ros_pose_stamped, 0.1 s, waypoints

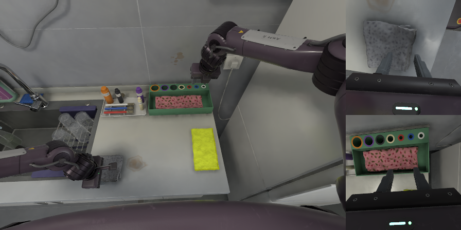R 671 -150 227, 35 7 -93, 1 -100 -7, 45. L 320 285 42, 11 1 -99, -99 0 -11, 48. Base. Camera 128 -2 767, 56 -3 -83, -5 -100 0
right_pose: {position: {x: 0.6711, y: -0.1502, z: 0.2271}, orientation: {x: -0.983, y: 0.001, z: -0.178, w: 0.034}}
right_gripper: {position: 0.0447}
left_pose: {position: {x: 0.3203, y: 0.2852, z: 0.0421}, orientation: {x: -0.707, y: 0.705, z: -0.038, w: 0.041}}
left_gripper: {position: 0.0479}
base: {forward: 0.0000, left: 0.0000, turn_left: 0.000}

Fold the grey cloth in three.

right_pose: {position: {x: 0.6709, y: -0.1505, z: 0.2268}, orientation: {x: -0.983, y: 0.001, z: -0.178, w: 0.035}}
left_pose: {position: {x: 0.3205, y: 0.2849, z: 0.0225}, orientation: {x: -0.707, y: 0.705, z: -0.039, w: 0.042}}
base: {forward: 0.0000, left: 0.0001, turn_left: -0.001}
